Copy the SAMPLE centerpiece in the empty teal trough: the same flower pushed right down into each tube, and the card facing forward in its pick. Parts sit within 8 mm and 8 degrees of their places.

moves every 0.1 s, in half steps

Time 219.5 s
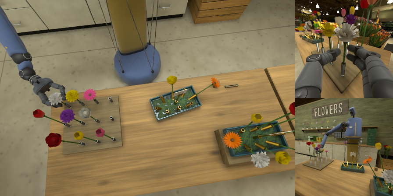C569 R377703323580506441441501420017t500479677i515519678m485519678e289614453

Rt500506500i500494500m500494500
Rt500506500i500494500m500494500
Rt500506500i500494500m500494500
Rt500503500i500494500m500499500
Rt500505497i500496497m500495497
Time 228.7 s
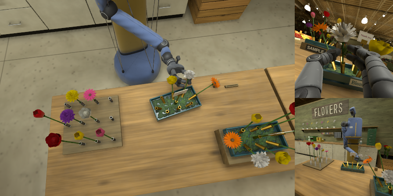C569 R550707352533465413406477473015t500480677i515518678m485518678e431694479

hold
hold
hold
R492508525504502501500
R480520549508502502500
R465524551507498504500
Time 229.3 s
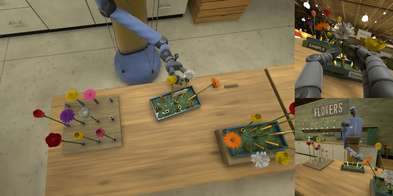C569 R548710357533468411406478473017t500479677i515519678m485519678e429695484

R450520538505496503500
R427514520506490501500e400504507
R406508507508484502500e362500492
R395492494507482504500e344490482
R393478485507480504500
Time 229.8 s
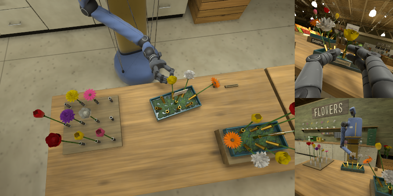C569 R523712361545477414411477460017t500479677i515519678m485519678e398694486

R401466477507478504500
R408460472507478504500
R414454465507478504500e360456442
R415448461507478504500e360446432
R419444458507478504500
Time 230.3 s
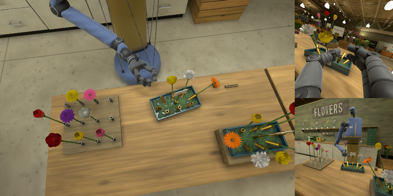C569 R498701352563486423422479441017t500479677i515519678m485519678e357683473

R422440455507476504500
R425436453509474504500
R426434450509474506500
R426432448509474506500e387398412
R428432448509474504500e397392412
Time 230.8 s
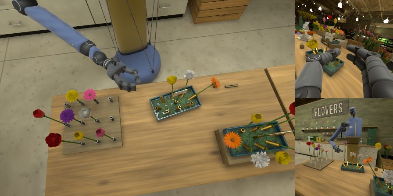C569 R479686339578495438438481424017t500479677i515519678m485519678e325661452

R428430446511474505500
R429430444511474505500
R431432445509474504500
R429432442509474504500
R429434442509474504500
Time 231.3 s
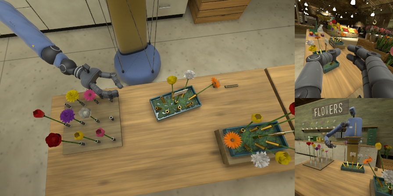C569 R457666323592505460461489409018t500479677i515519678m485519678e305631433

R427434442509474506500e464402442
R427438442509476506500e473412448
R425438441509478504500e482426453
R425444443509478504500
R421444442509478504500
